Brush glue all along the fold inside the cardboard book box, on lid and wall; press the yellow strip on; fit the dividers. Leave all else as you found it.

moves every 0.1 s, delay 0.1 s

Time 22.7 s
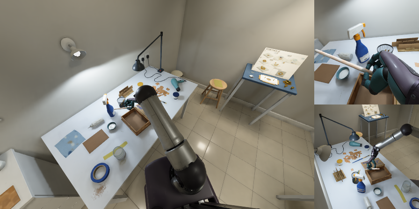C550 R436678386448568448429499570000t517536606i519556607m506545563r490543555l478542551e489584333

R520499480
R520499480
R520499480499500500500
R520499481
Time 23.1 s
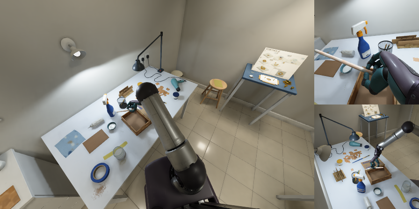C550 R442678381448568448429499570000t517536606i519556607m506545563r490543555l478542551e490580332

R520499481
R520499481
R520499481
R520500480
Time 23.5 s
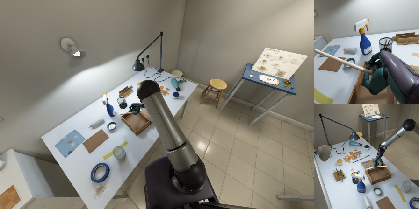C550 R449678374448568448429500571000t517536606i519556607m506545563r490543555l478542551e492576331

R520499481
R520499481
R520499481
R520499481
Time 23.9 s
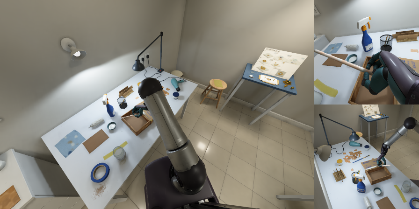C550 R455678368448567448429500571000t517536606i519556607m506545563r490543555l478542551e494573330

R520499480
R520500480
R520499481
R520499481
